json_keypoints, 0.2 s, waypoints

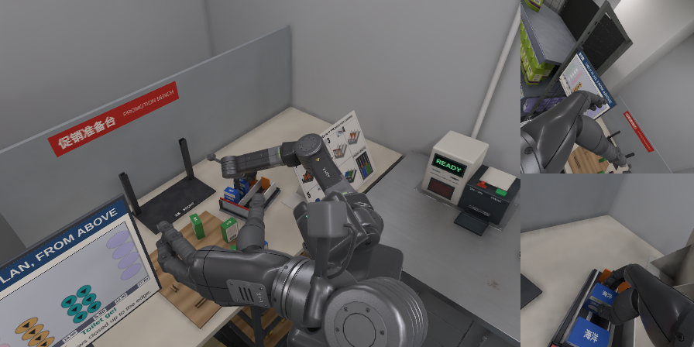R 537 -550 980, 18 -6 -98, -13 -99 4, 26, tips 15 27 124, 24 67 126, 6 68 125, -10 42 56, -22 42 51. L 140 180 1668, 64 -75 -18, -74 -66 11, 96, tips 15 12 123, 21 -106 124, 4 -106 125, -13 -107 122, -28 -104 102. Base. Camera -58 431 1999, 35 -68 -65, -91 -41 -6
{"right": {"points": [514.7, -542.1, 1098.0, 539.6, -527.1, 979.4, 533.6, -572.3, 981.2], "thumb": [14.9, 26.9, 124.4], "index": [23.7, 67.4, 125.5], "middle": [6.2, 67.5, 125.3], "ring": [-10.0, 42.0, 56.0], "little": [-21.9, 42.1, 50.8]}, "left": {"points": [63.7, 270.0, 1689.5, 97.1, 142.0, 1673.9, 183.4, 218.5, 1661.7], "thumb": [15.0, 12.0, 123.1], "index": [21.1, -105.7, 124.2], "middle": [4.0, -106.2, 125.3], "ring": [-12.5, -106.9, 121.6], "little": [-28.1, -104.4, 102.2]}, "base": [0.0, 0.0, 0.000]}

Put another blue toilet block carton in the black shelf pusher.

{"right": {"points": [513.8, -541.6, 1093.9, 537.8, -534.2, 975.6, 533.8, -564.5, 976.8], "thumb": [15.9, 38.4, 121.5], "index": [23.0, 61.4, 124.2], "middle": [6.0, 61.6, 123.4], "ring": [-10.5, 41.5, 56.7], "little": [-21.4, 41.7, 51.0]}, "left": {"points": [63.8, 270.0, 1689.4, 97.2, 142.0, 1673.8, 183.5, 218.5, 1661.6], "thumb": [15.0, 11.9, 123.1], "middle": [3.9, -106.2, 125.3]}, "base": [0.0, 0.1, 0.000]}
